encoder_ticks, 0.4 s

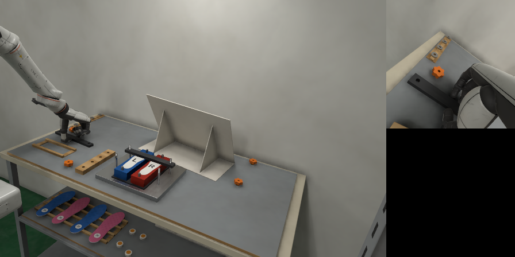R joints -10 16 126 -80 9 86, 606 90 10, 0 0 -100, 100 -4 0, 16, tips 24 40 155, 24 93 156, 9 62 105, -14 57 94, -31 55 84. Torso joints 501. Base. Camera -339 -911 683, 85 36 -39, 43 -90 11
1933,2228,3484,1137,2148,3024,16,24,40,155,24,93,156,9,62,105,-14,57,94,-31,55,84,501,0,0,2048

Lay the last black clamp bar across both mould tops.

1935,2227,3485,1134,2147,3026,0,26,55,149,27,78,150,9,62,101,-14,57,90,-30,56,81,501,0,0,2048
